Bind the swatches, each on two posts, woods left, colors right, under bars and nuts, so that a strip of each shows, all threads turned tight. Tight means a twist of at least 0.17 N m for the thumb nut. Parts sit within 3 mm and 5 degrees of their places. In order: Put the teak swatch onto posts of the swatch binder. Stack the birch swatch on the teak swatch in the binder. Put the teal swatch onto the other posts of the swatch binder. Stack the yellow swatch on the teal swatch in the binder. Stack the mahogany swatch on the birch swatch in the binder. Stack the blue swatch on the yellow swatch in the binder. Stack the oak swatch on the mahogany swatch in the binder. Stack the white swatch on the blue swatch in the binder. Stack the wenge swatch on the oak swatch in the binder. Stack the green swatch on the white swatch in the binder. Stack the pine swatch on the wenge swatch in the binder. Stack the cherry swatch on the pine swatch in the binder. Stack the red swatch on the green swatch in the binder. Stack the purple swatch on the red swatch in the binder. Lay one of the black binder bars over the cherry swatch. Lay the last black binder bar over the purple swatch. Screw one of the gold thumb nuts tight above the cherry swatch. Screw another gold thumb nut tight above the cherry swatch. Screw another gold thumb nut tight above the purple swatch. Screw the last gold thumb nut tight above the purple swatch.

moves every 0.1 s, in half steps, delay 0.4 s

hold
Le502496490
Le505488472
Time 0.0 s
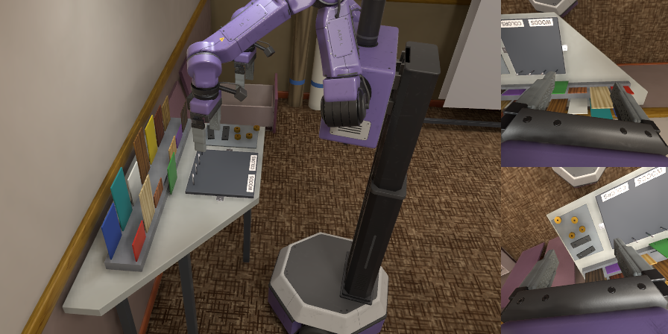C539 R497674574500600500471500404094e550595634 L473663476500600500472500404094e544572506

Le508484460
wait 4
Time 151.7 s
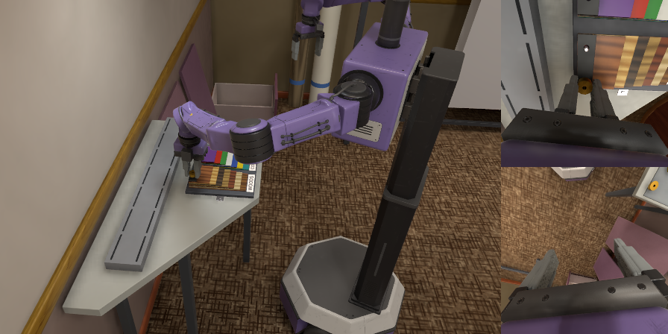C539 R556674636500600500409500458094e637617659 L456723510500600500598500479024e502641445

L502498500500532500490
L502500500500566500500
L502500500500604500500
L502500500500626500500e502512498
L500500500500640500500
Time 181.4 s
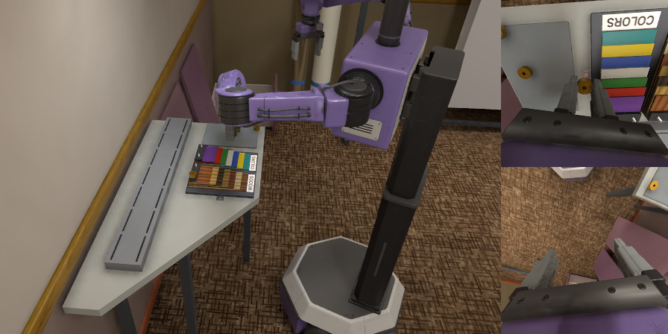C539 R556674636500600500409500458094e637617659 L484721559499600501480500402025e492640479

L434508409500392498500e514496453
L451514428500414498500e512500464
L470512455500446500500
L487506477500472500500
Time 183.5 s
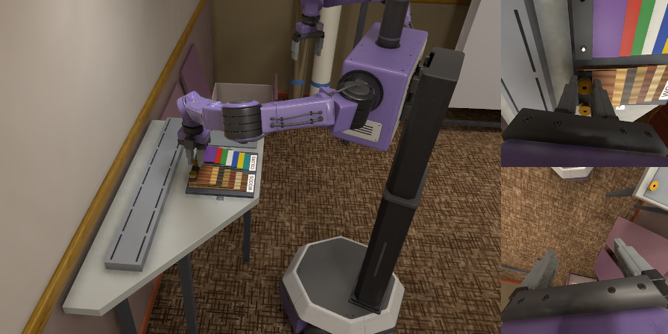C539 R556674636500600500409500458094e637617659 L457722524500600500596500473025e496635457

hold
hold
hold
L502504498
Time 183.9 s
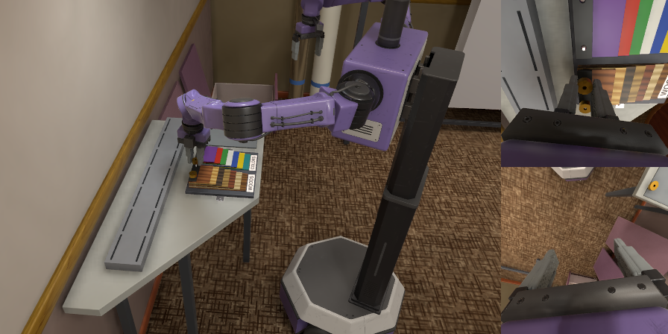C539 R556674636500600500409500458094e637617659 L457721524500600500596500473025e496634456

L500508498
L500512498
L500512500
L500510500
L500508500
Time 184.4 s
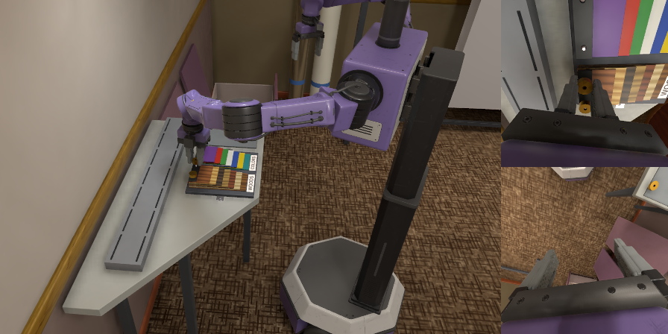C539 R556674636500600500409500458094e637617659 L457721524500600500596500473025e496634456

L500500500
hold
hold
hold
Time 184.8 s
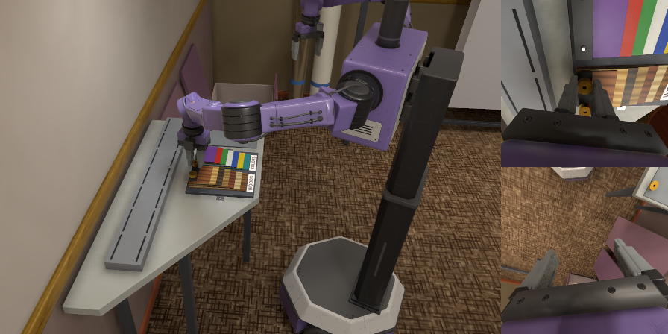C539 R556674636500600500409500458094e637617659 L457723523500600500596500473025e496635457

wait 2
L500500500500504500500
L500500500500530500500
L500500500500564498500
L500500500500602498500e500514496
L500500500500626500500
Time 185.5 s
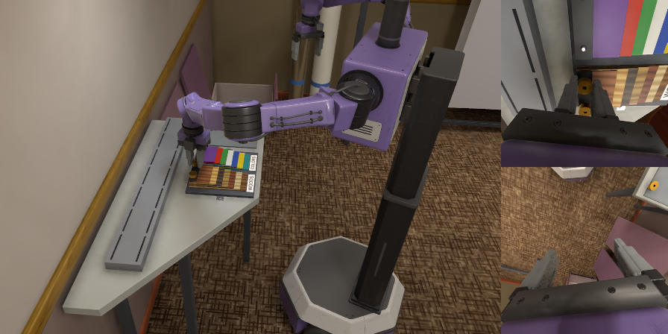C539 R556674636500600500409500458094e637617659 L457723523500600500596500473025e496635457

L500500500500640498500e500518494
L500500500500646498500
Re500500500 L500500500500646498500e502520496
L500500500500646500500
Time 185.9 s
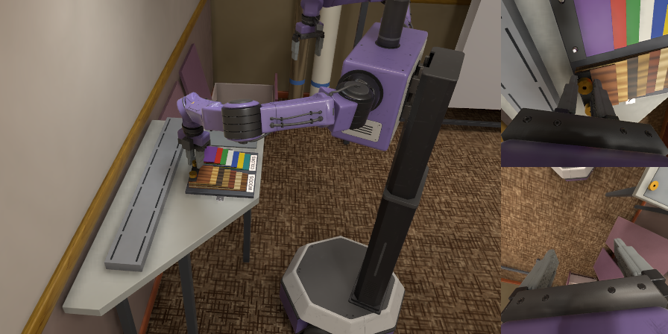C539 R556674636500600500409500458094e637617659 L457723523500600500584500446025e496636457

L500500500500646500500
L500500500500648500500e502514496
L500500500500648500500
L500500500500648500500e502518496
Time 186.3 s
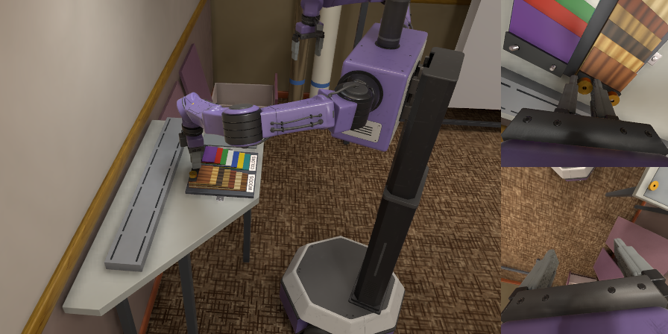C539 R556674636500600500409500458094e637618659 L457723524500600500518500402025e497638456

L500500500500646500500
L500500500500646500500e502520498
L500500500500648500500
L500500500500648500500
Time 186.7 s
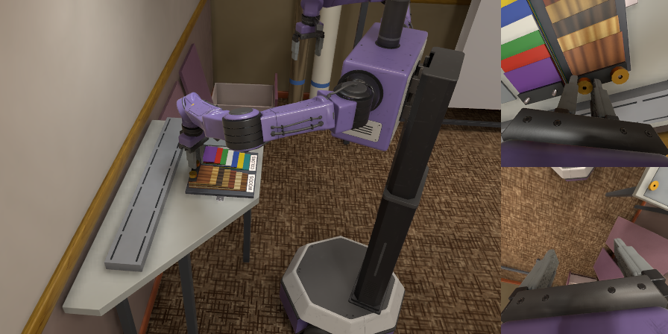C539 R556675636500600500409500458094e637618659 L457723524501600500437500422025e497641455

L500500500500648500500e502514498
L500500500500646500500
L500500500500646500500
L500500500500648500500e502512498
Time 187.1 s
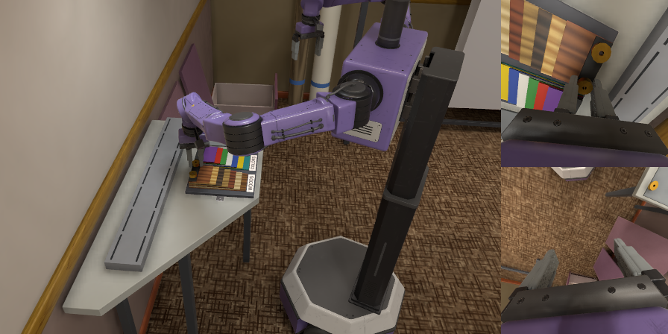C539 R556674636500600500409500458094e637617659 L457723524501600500400501496025e497644454

L500500500500648500500
L500500500500648500500e504518496
L500500500500648500500
L500500500500648500500
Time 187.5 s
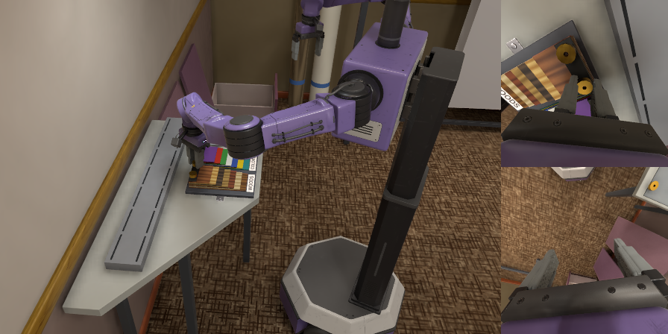C539 R556674636500600500409500458094e637617659 L457723524500600500431500572025e498645454

L500500500500646498500e502512500
L500500500500644498500
L500500500500628500500
L500500500500600500510e502512500
